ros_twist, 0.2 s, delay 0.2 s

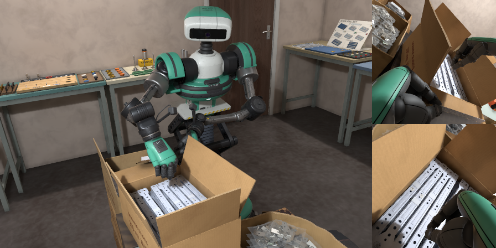R 598 -451 941, -20 6 -98, 96 19 -19, 0, tips 15 43 125, 16 54 126, 6 43 68, -10 41 60, -21 41 55. L 447 -360 923, 15 -97 -21, -98 -18 11, 0, tips 14 -43 124, 17 -52 126, 7 -45 63, -10 -43 56, -22 -42 51. Base. Camera 1391 -742 1483, -83 38 -40, 44 90 -5

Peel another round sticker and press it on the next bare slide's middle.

right_twist: {linear: {x: 0.016, y: 0.003, z: -0.009}, angular: {x: -0.02, y: -0.02, z: 0.05}}
right_gripper: {position: 0.000}
right_thumb: {thumb_x: 0.000, thumb_y: 0.000, thumb_z: 0.000}
right_index: {index_x: 0.000, index_y: 0.000, index_z: 0.000}
right_middle: {middle_x: 0.000, middle_y: 0.000, middle_z: 0.000}
right_ring: {ring_x: 0.000, ring_y: 0.000, ring_z: 0.000}
right_little: {little_x: 0.000, little_y: 0.000, little_z: 0.000}
left_twist: {linear: {x: 0.000, y: 0.000, z: 0.000}, angular: {x: 0.00, y: 0.00, z: 0.00}}
left_gripper: {position: 0.000}
left_thumb: {thumb_x: 0.000, thumb_y: 0.000, thumb_z: 0.000}
left_index: {index_x: 0.000, index_y: 0.000, index_z: 0.000}
left_middle: {middle_x: 0.000, middle_y: 0.000, middle_z: 0.000}
left_ring: {ring_x: 0.000, ring_y: 0.000, ring_z: 0.000}
left_little: {little_x: 0.000, little_y: 0.000, little_z: 0.000}
cmd_vel: {linear: {x: 0.000, y: 0.000}, angular: {z: 0.00}}
